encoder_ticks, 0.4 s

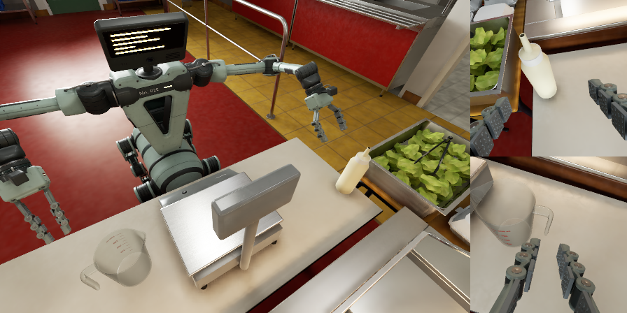R joints 79 98 -62 124 -94 62 23, 520 -400 912, 69 11 -72, 13 -99 -3, 26. L joints 58 82 -37 106 -111 68 27, 621 480 937, 75 8 -66, 10 -100 -1, 102. Torso joints 233. Camera 960 -174 1460, -58 39 -72, 52 85 4
2950,3160,1340,3460,980,2748,2314,26,2709,2983,1624,3252,787,2821,2360,102,233

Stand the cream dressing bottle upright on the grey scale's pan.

2950,3160,1340,3460,981,2749,2314,26,2754,2891,1573,3151,702,2852,2384,102,233
